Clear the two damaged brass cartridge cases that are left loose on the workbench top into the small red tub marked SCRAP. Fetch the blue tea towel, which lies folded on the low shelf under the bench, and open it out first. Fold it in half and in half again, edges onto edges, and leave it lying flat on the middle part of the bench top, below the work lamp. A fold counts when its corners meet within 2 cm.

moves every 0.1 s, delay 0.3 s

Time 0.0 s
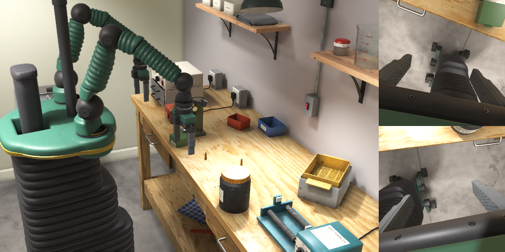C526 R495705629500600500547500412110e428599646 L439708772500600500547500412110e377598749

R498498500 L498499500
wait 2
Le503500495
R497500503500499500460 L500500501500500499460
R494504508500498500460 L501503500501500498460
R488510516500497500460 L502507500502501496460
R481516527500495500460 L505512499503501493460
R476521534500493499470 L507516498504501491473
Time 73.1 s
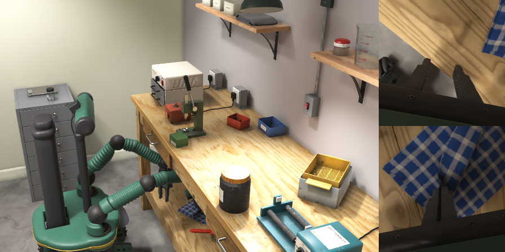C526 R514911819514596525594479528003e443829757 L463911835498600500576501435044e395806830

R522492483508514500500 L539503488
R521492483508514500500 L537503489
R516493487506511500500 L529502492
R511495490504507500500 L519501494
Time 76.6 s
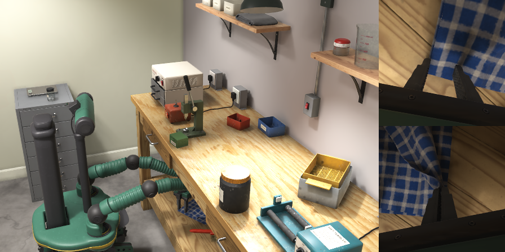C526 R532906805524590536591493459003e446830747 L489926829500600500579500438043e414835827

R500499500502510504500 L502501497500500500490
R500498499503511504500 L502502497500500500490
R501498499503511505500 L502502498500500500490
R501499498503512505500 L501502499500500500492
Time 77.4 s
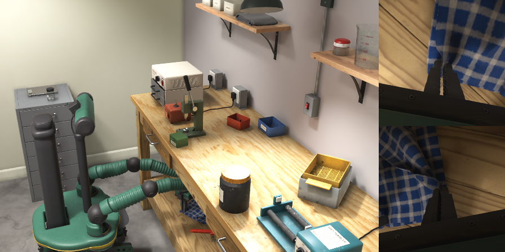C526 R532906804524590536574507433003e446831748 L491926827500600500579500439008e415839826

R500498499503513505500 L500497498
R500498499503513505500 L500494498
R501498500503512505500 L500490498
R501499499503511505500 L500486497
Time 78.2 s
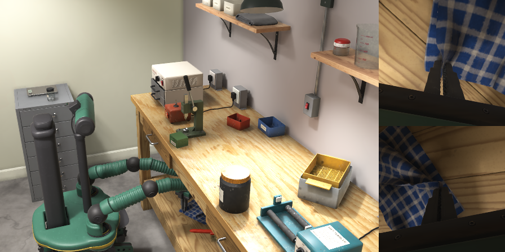C526 R534907803523590536541525412003e446832749 L492920825500600500579500439007e415837825

R500499499501504502500 L499492498
hold
hold
hold
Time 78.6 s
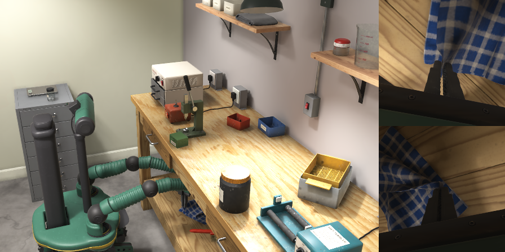C526 R534907803523590536531528409003e446832750 L492914824500600500579500439007e414836824

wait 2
L499505502
L498513505
L498519507
L498521507
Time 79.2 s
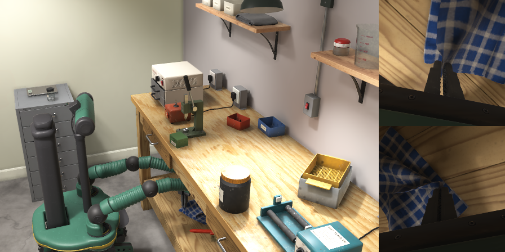C526 R534906803523590536531529409003e446832749 L492914824500600500579500439007e414836824

L498519505
L498514503500500500510
L497506503
L496500503500500500519
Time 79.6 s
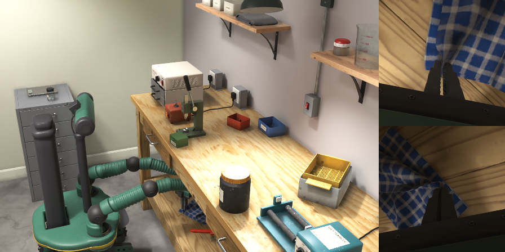C526 R534907803523590536531529409003e446832749 L491923826500600500579500439007e415838826

L494499504
L494499504500500500521
L494499504
L495498503
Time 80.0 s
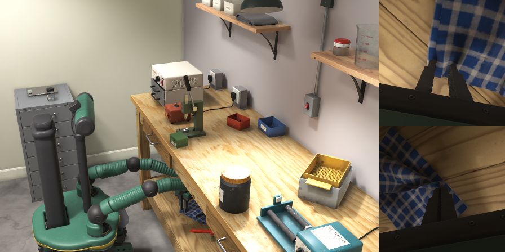C526 R534906803523590536531529409003e446832749 L490925827499600500579501439035e415837826

L498492502500500500496
L501486500
L502483498
L502484497
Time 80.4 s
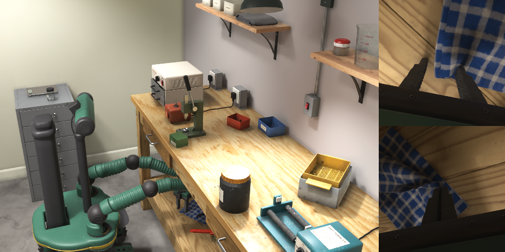C526 R534907803523590536531529409003e446832749 L488925829499600500579500438050e414834827

L501489499
L500495500
hold
hold
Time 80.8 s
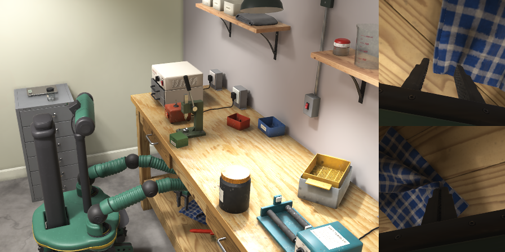C526 R534907803523590536531529409003e446832749 L489919828499600500579500439049e413833827

L505501496501501499485
L510502491502502498500
L513503489502503498500
L512503490501503498506
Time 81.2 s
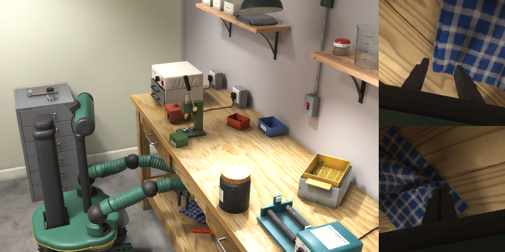C526 R534906803523590536531529409003e446832749 L490919828499600500579501438049e414835826

L506506495
L500507500500500500506
L498507503
L497507503500500499504
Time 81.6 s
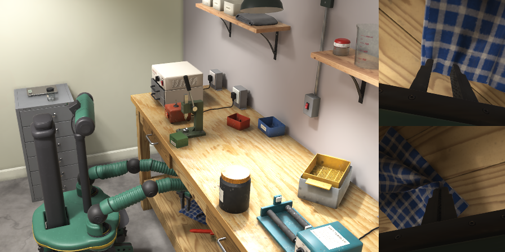C526 R534907803523590536531529409003e446832749 L495921824502600502576500435040e416842824

L497506502
L497504502500500500503
L498502502
L498501502
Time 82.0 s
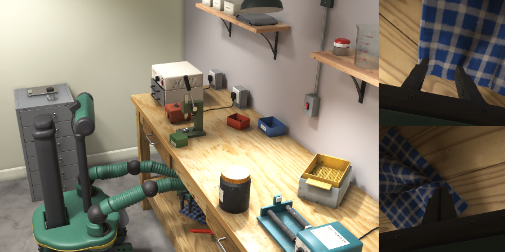C526 R534907803523590536531529409003e446832749 L494925825502600502576500436049e416841824

L498502501
hold
hold
L500501500501500500490
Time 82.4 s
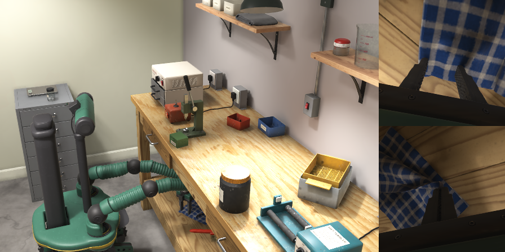C526 R534906803523590536531529409003e446832749 L494925825502600502576500436052e416841824

L501501499501500500490
L502501498500500500490
L502501497500500500490
L502501497500500500490
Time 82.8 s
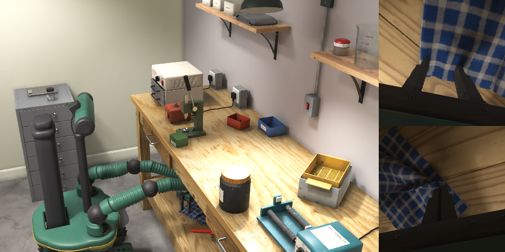C526 R534906803523590536531529409003e446832749 L494925825502600503576500436043e416842824

L502501497
hold
hold
hold
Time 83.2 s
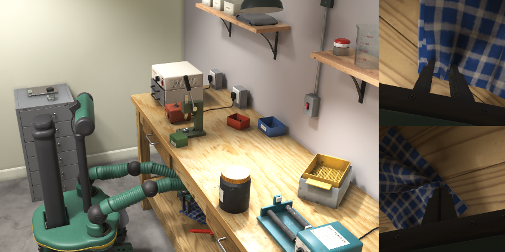C526 R534906803523590536531529409003e446832750 L495925824502600503577500436027e417845823

L500501498500500500490
L501501497500500500490
L501501498500500500491
L501500498500500500491
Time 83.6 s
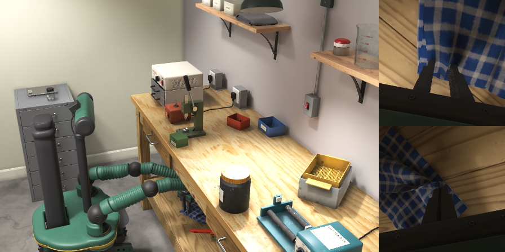C526 R534906803523590536531529409003e446832749 L496925824502600503577500436018e417846823

hold
L499499499
L499495499
L500492499
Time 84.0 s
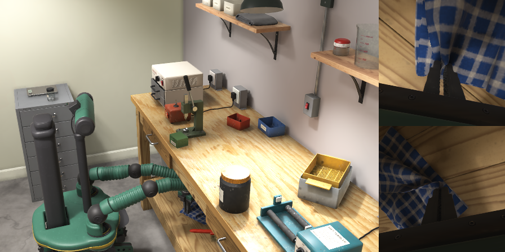C526 R534906803523590536531529409003e446832749 L496925823502600503577501436009e418848823

L500489499499500499500
L499487497499500498500
L499480495500500496500
L499476494500500495500
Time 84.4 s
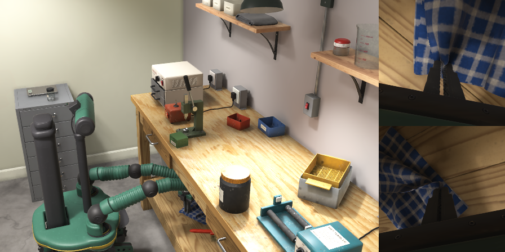C526 R534907803523590536531529409003e446832749 L497923823502600503577500436008e417847823

L499478495500500496500
L499485497500500498500
L499492499500500499500
L499496500
